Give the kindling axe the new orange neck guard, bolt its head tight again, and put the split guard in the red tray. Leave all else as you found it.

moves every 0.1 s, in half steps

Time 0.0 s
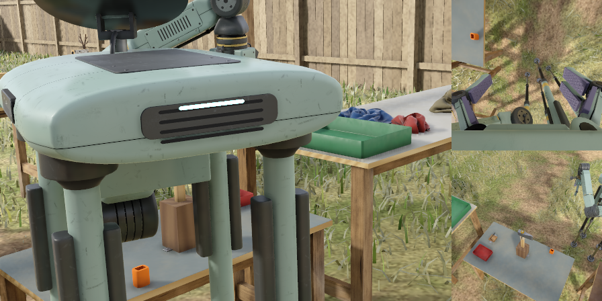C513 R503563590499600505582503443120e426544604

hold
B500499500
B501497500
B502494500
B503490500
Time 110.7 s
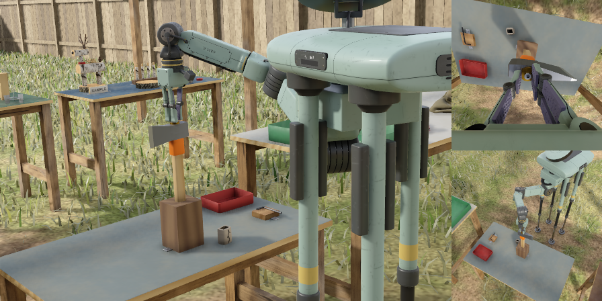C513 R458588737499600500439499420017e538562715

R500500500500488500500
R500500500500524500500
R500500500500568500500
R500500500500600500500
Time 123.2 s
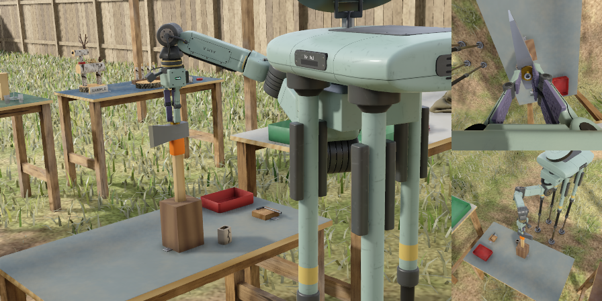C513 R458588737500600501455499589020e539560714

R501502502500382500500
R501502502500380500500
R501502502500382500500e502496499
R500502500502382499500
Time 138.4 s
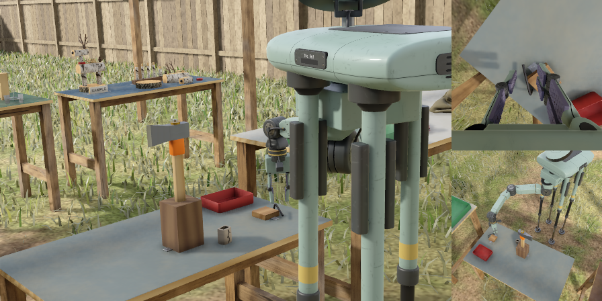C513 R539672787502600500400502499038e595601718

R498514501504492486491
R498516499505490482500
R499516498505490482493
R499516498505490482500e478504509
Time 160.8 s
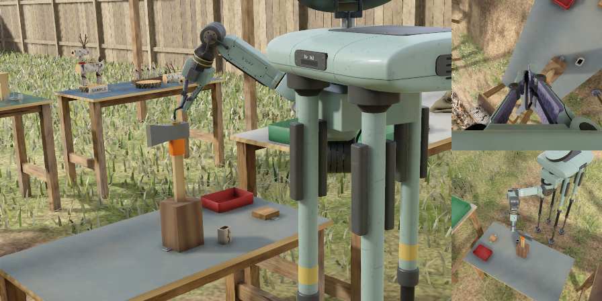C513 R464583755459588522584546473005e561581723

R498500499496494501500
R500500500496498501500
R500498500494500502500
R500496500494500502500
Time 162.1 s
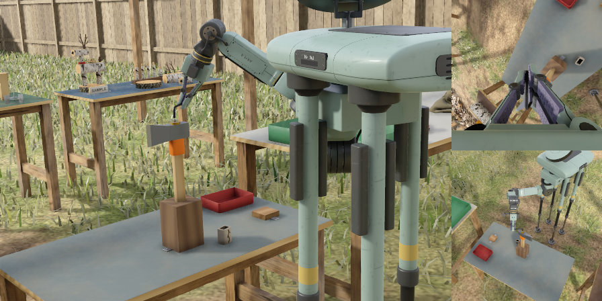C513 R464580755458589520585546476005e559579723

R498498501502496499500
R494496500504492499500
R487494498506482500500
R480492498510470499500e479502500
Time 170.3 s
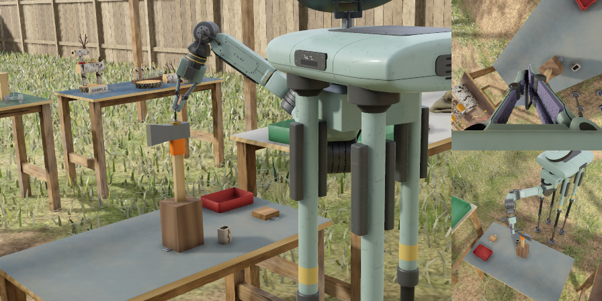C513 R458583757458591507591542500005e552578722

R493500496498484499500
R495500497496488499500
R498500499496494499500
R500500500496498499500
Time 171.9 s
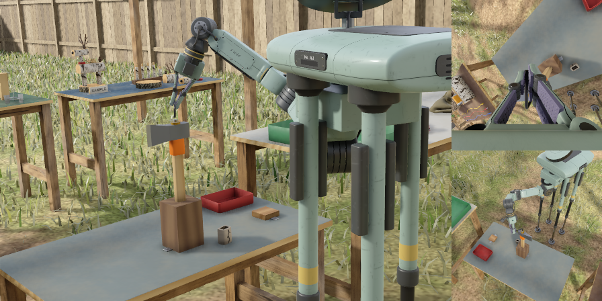C513 R457579756458591502591541507005e549575721

R513472509506494498500
R528472517513488496500
R547486532521478494500e537472497
R563504542528470489500e554484500
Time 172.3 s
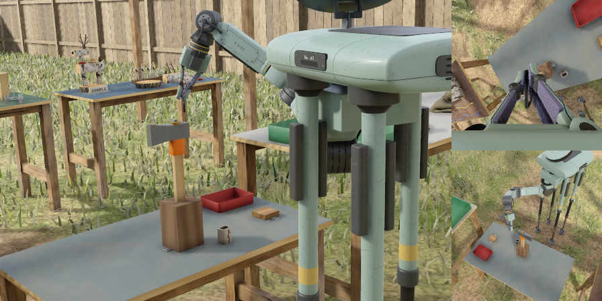C513 R464575761461592508591536522005e552571721

R579514553535462485500e566500503
R589522559541458483500
R591534558545454482500
R587550551545452482500
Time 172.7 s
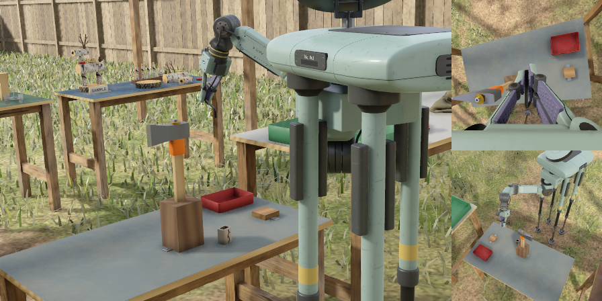C513 R480580771467592522583518552005e567572721

R575566542545452482500
R567584534545452482500
R555602523545454482500
R546614515545454482500
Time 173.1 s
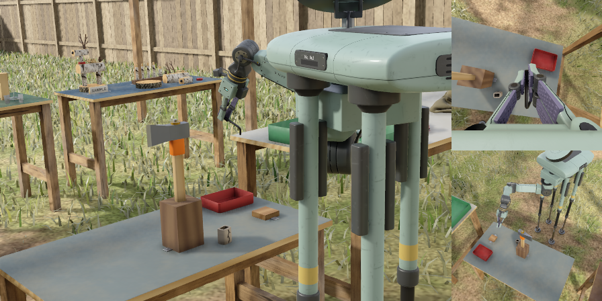C513 R495599778467585542558483580005e587584720

R543620510543454483500
R543624510543454483500
R540624509542454485500e580600455
R540626509543454485500
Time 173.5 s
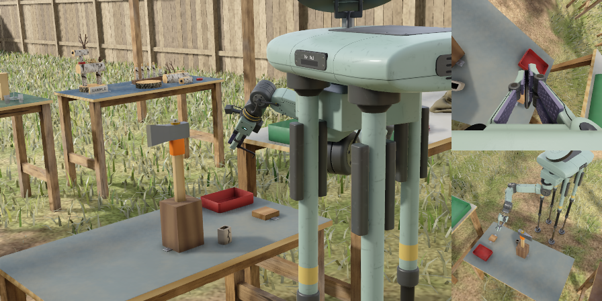C513 R503625780460573555526452584005e605603713

R540624509543454483500
R542624508543454483500
R542624506543454483500e556582429
R542626508545454484500e548580425
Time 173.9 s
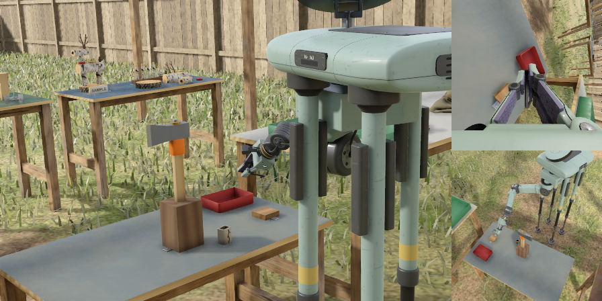C513 R511650782449561561494427568005e618621700

R540626507545454484500e540558433
R540624507543456483500e535522452
R535618504535464485500
R526604505526472490500
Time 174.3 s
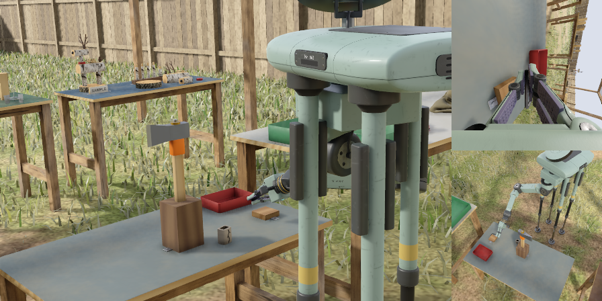C513 R518675783437549560471413540005e625628689

R513582502515484493500
R507560502
R500534500
R500516500
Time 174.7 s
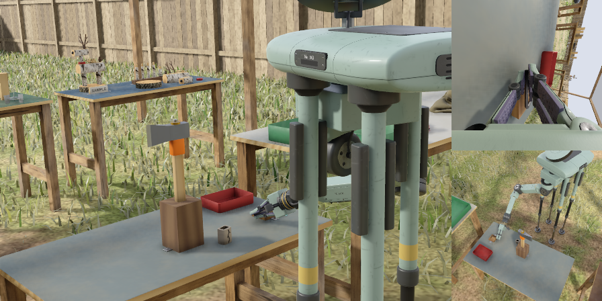C513 R520686783435548559467412535005e624631689

R498506501
hold
R500502500
hold
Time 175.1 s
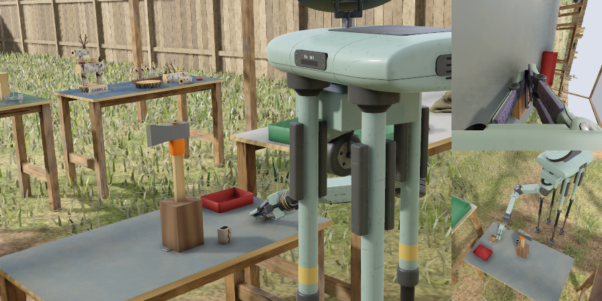C513 R520686783435548560467412534005e624632688

R500502500498500501510
hold
hold
R500498500
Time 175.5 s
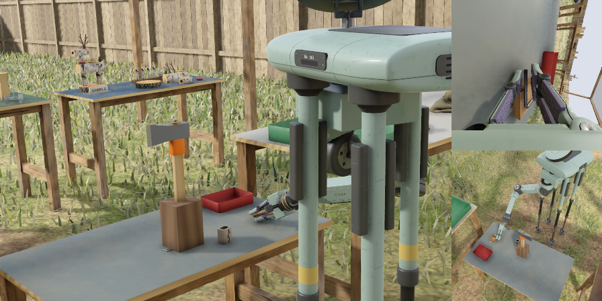C513 R520686783435548559467412535016e624631689

hold
R500500500497500497500
R500500500493502492500
R498502501487504483500
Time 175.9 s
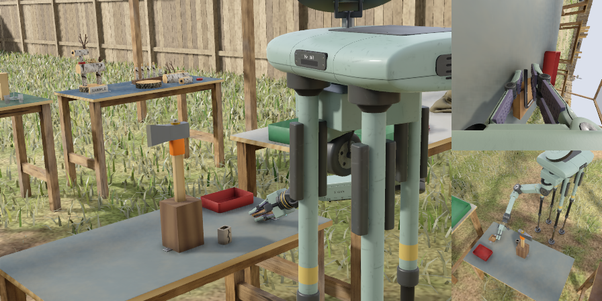C513 R520687783438552558464415538016e623630690

R498502501480506477500
R498500501477504472500
R498500501475504472500
R498500501473502473500
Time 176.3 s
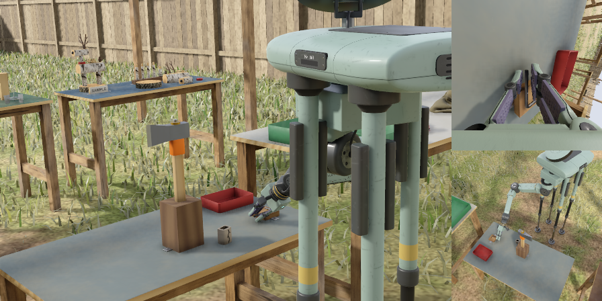C513 R519687783451572550451430552016e619619699

R498498501473502473500
R501496502472500471500
R501496502473500473500
R499496502471500473500
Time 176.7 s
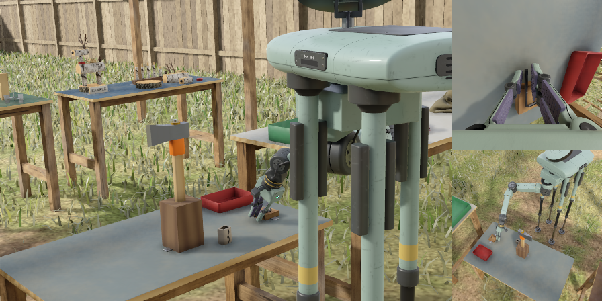C513 R519686784467588534440452564016e610605710

R496498501471500473500
R496496501473500473500
R498498501473500475500
R499498502473500475500
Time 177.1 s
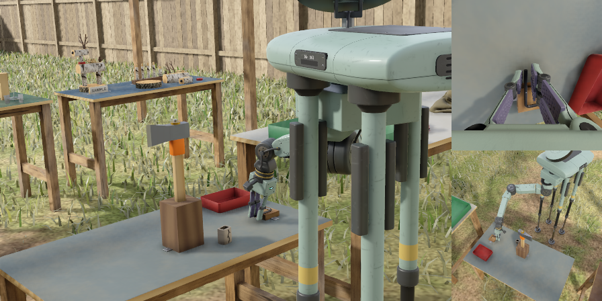C513 R519686784484598515433478571016e596600717

R497500503471500473500
R497500503473500473500
R497500503473500473500
R499500502473500473500
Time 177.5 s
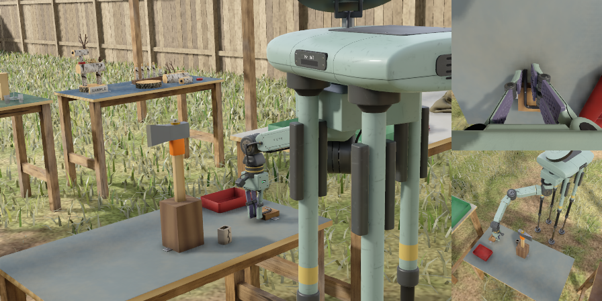C513 R519686785501600498431502572016e578599723

R496500501476500476500
R498500501484500482500
R500500500490500488484
R502500501
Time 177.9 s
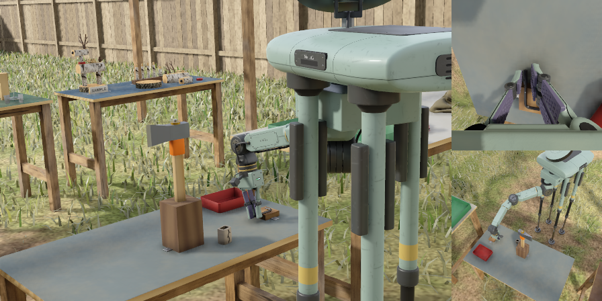C513 R518686785514598484433521571014e562602724

hold
hold
hold
hold
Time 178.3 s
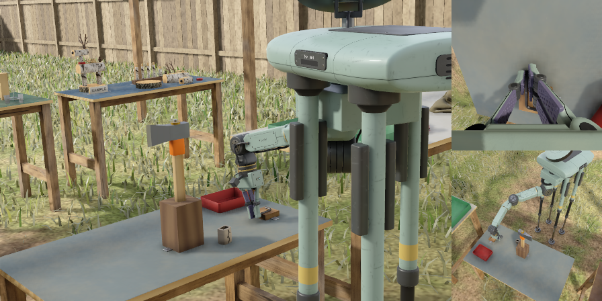C513 R518686785514598484433521571005e561602724

hold
hold
R500492500
R502486499500498500500
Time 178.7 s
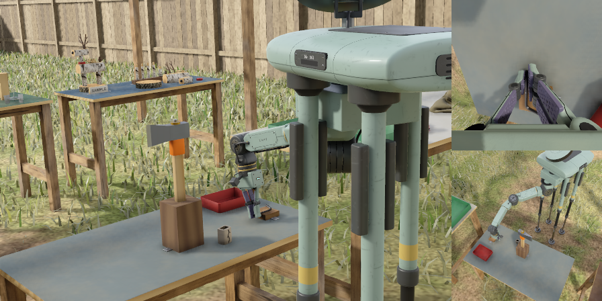C513 R518685785514598484433521571005e561602724

R506484498500488500500
R513488494500476500500
R519492492500464500500
R524496491500454500500
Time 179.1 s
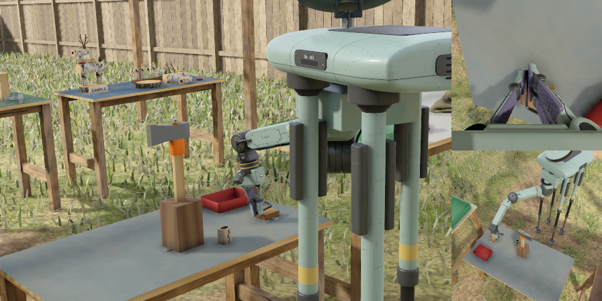C513 R520683784516598487423521560005e566599724

R529498491500446500500
R532500495499442498500
R530500497498442499500
R531500499498444501500
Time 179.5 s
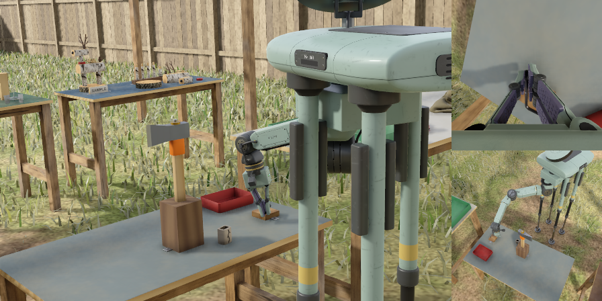C513 R527683782521598495404521520005e574596724

R530500503500444500500
R531500507500442500500
R528500510500442500500
R531500512500442500500
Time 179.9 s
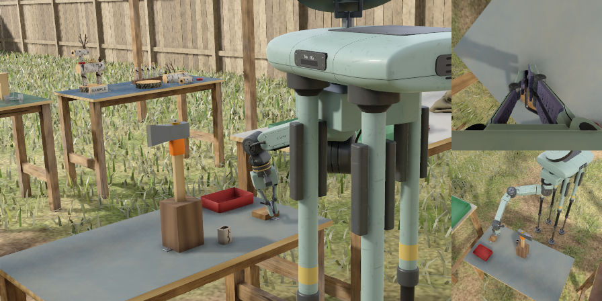C513 R533683784521598503404521480005e581594722

R527500515500442500500
R524498518500444500500
R525498520500448500500
R519502515500456500500
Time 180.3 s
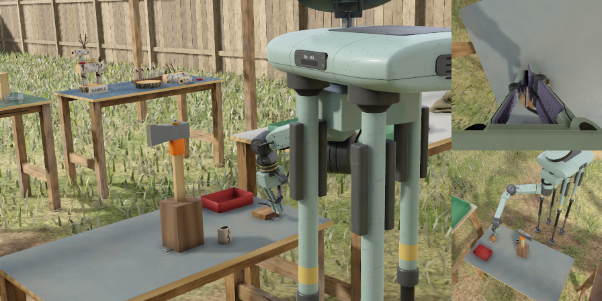C513 R539683787518598511418521446005e587593721

R514510510502470499500
R506516506502482499500
R501516504
R501510502
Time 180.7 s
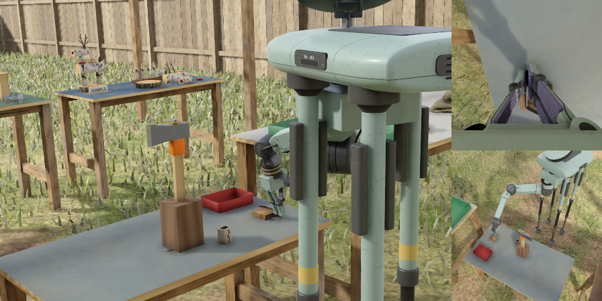C513 R540685789517598513425521437005e589594720

R500504500
hold
hold
R500500500500500500510
hold
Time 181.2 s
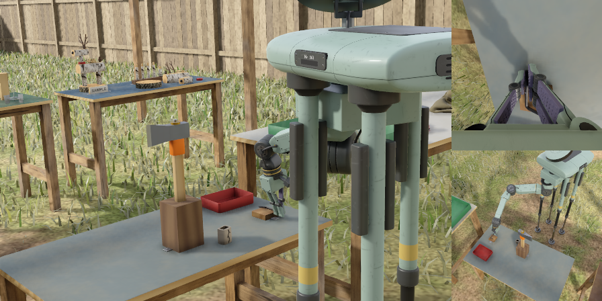C513 R540686789517598513425521438005e589594720

hold
hold
hold
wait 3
R498492499
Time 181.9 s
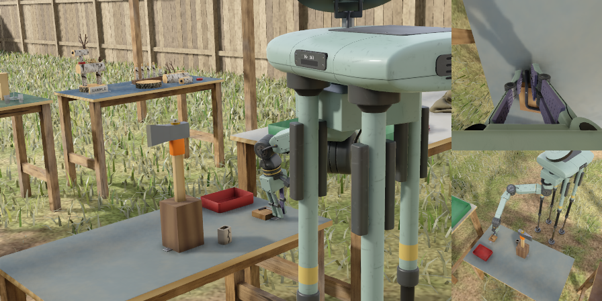C513 R540686789517598513425521438016e589594720

R497482497500500500511
R494460495
R491442492498500501525
R488438487497506503500
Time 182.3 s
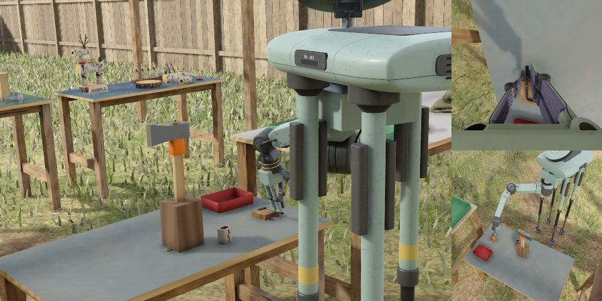C513 R539678788517598513425521437016e590590720

R487446483495514506526
R485470477491526511500
R483488472488536516526
R479502465486544521500
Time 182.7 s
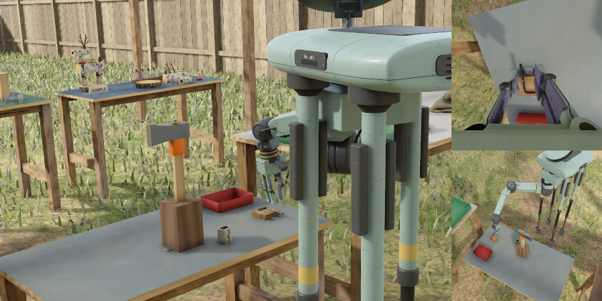C513 R535671783511599506414512450034e592587719

R478502461484550522513
R475502459484554522500
R475502458482556524503
R475502458483554526500
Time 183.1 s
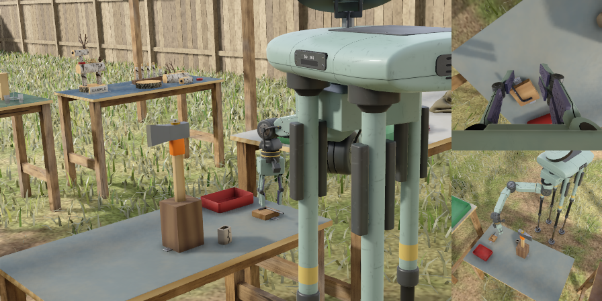C513 R530671775495600494401494485049e597590717

R475502459483554526500
R473502458482554524500
R475502458482556524504
R475502458482556524500
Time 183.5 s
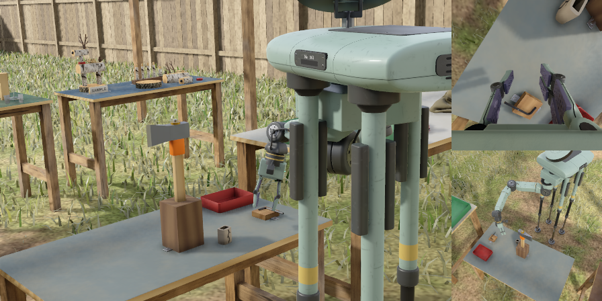C513 R525672766474596488406477524053e606595713

R475500459482556524504
R473500460482554524500
R475500459482554524500
R475502459483556526500
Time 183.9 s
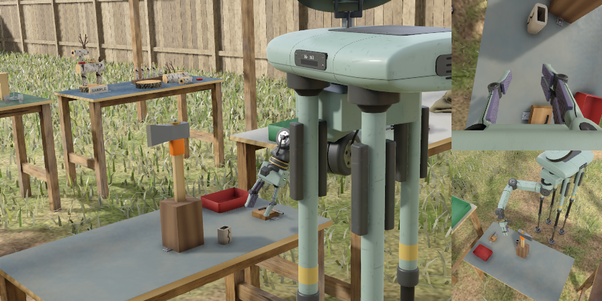C513 R520672759456589490424469557057e616600707

R476502461483556526504
R476500461484554524500
R475500459484554524504e539504463
R475500459482554524500e534498467
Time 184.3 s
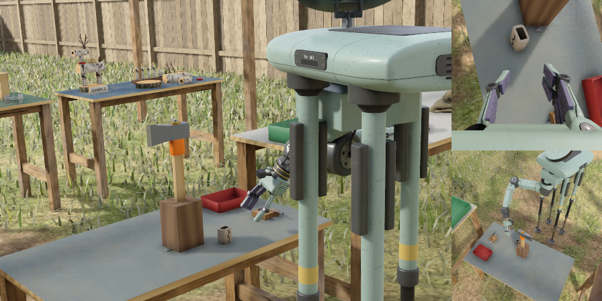C513 R515672750438579503463467587064e625603698

R476502463482554524500
R476502463482556524500e522492477
R477502459482556524504e530542460
R477500457483554526500e526604442
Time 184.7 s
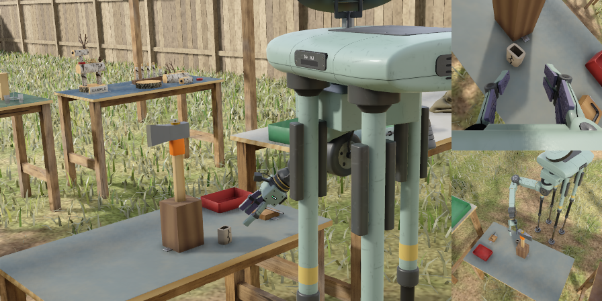C513 R510672742430569520503476597067e630604692

R476500461483556526503e519650423
R477500465484554524500e497662415
R479500467484552522500
R483500472487546519500
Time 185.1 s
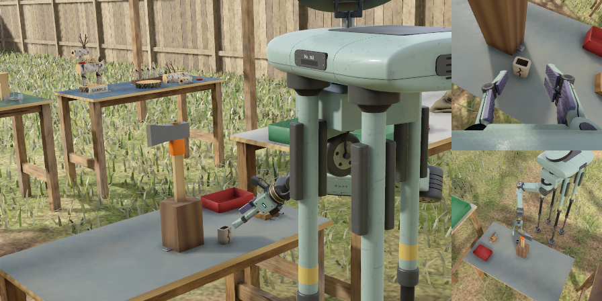C513 R505672735430561537538489592070e631635675

R485502479490536514500
R490500486495524510500
R496500493497512505500
hold
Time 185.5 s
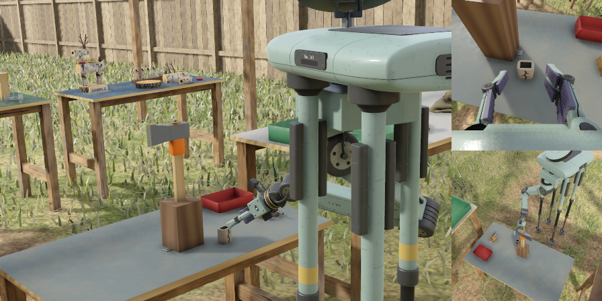C513 R503672731434557549559499581070e625651665

hold
hold
hold
hold
R496504501
